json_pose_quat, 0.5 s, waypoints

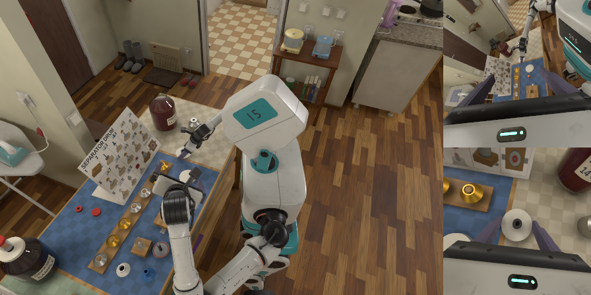R 459 -388 19, 50 -15 -85, -28 -96 0, 84. L 355 98 516, 15 -78 -61, -89 17 -43, 128. Camera 197 592 1269, 3 -63 -77, -100 -4 0
{"right": {"position": [0.459, -0.388, 0.019], "rotation": [0.038, 0.953, -0.138, 0.268], "gripper": 0.084}, "left": {"position": [0.355, 0.098, 0.516], "rotation": [0.174, 0.504, -0.743, 0.404], "gripper": 0.128}}

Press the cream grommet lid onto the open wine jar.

{"right": {"position": [0.470, -0.407, 0.099], "rotation": [0.037, 0.954, -0.137, 0.265], "gripper": 0.075}, "left": {"position": [0.355, 0.098, 0.517]}}
